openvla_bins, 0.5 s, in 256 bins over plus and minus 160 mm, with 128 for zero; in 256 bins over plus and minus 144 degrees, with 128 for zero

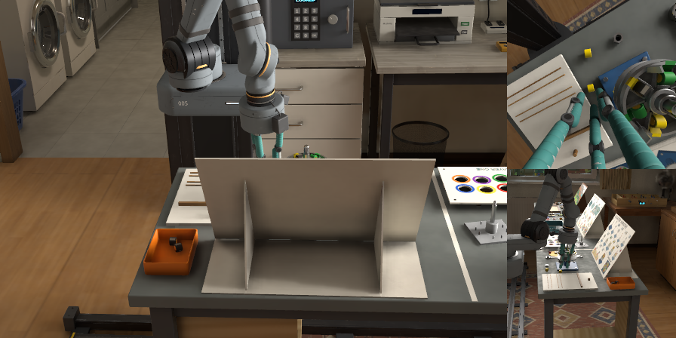R 33 14 1638, 8 84 54, 98 -16 10, 28. Base. Camera 1593, -4 -89 -45

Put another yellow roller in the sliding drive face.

130 140 137 128 128 128 56 128 128 128
